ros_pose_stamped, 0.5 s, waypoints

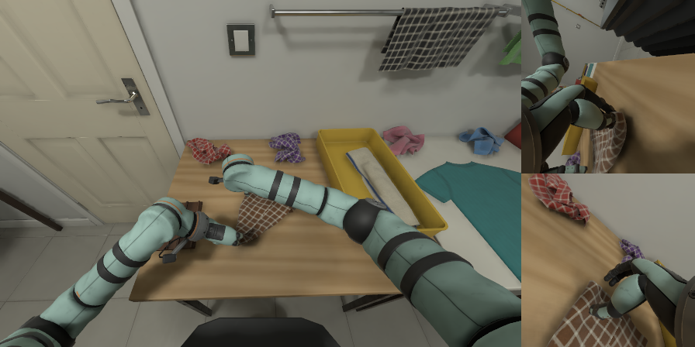R 540 34 56, 1 0 -100, 96 -28 1, 48, tips 13 9 105, 18 69 106, 3 69 105. L 361 70 50, 30 -23 -92, 23 96 -16, 0, tips 15 -40 103, 19 -45 106, 4 -34 103. Base. Head 0 40. Camera 148 1 558, 67 0 -74, 0 -100 0
right_pose: {position: {x: 0.5404, y: 0.0338, z: 0.0555}, orientation: {x: 0.801, y: 0.598, z: 0.001, w: 0.003}}
right_gripper: {position: 0.0476}
right_thumb: {thumb_x: 0.0130, thumb_y: 0.0093, thumb_z: 0.1046}
right_index: {index_x: 0.0179, index_y: 0.0695, index_z: 0.1055}
right_middle: {middle_x: 0.0033, middle_y: 0.0695, middle_z: 0.1055}
left_pose: {position: {x: 0.3607, y: 0.0697, z: 0.0503}, orientation: {x: 0.099, y: 0.976, z: -0.101, w: 0.166}}
left_gripper: {position: 0.0000}
left_thumb: {thumb_x: 0.0147, thumb_y: -0.0400, thumb_z: 0.1028}
left_index: {index_x: 0.0186, index_y: -0.0452, index_z: 0.1064}
left_middle: {middle_x: 0.0038, middle_y: -0.0338, middle_z: 0.1032}
base: {forward: 0.0000, left: 0.0000, turn_left: 0.000}
head: {pan: -0.001, tilt: 0.701}

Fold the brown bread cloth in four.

right_pose: {position: {x: 0.5426, y: 0.0352, z: 0.0557}, orientation: {x: 0.700, y: 0.714, z: 0.002, w: 0.001}}
right_gripper: {position: 0.0417}
right_thumb: {thumb_x: 0.0131, thumb_y: 0.0148, thumb_z: 0.1046}
right_index: {index_x: 0.0175, index_y: 0.0662, index_z: 0.1055}
right_middle: {middle_x: 0.0033, middle_y: 0.0667, middle_z: 0.1055}
left_pose: {position: {x: 0.3607, y: 0.0694, z: 0.0503}, orientation: {x: 0.099, y: 0.976, z: -0.101, w: 0.166}}
left_gripper: {position: 0.0001}
left_thumb: {thumb_x: 0.0171, thumb_y: -0.0677, thumb_z: 0.0852}
left_index: {index_x: 0.0149, index_y: -0.0181, index_z: 0.0916}
left_middle: {middle_x: 0.0049, middle_y: -0.0269, middle_z: 0.0983}
base: {forward: 0.0000, left: 0.0002, turn_left: 0.000}
